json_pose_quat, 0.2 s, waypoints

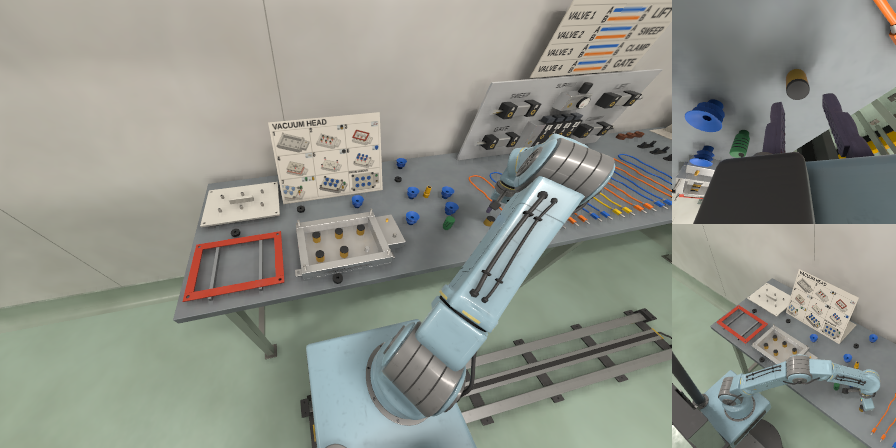R 450 -487 65, 0 0 -100, -68 -73 0, 39. Base. Camera 17 168 625, 65 -14 -75, -21 -98 0
{"arm": {"position": [0.450, -0.487, 0.065], "rotation": [0.002, -0.930, 0.368, 0.001], "gripper": 0.039}, "base": [0.000, 0.000, 0.000]}

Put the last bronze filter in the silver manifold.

{"arm": {"position": [0.450, -0.487, 0.058], "rotation": [0.000, -0.930, 0.369, -0.001]}}
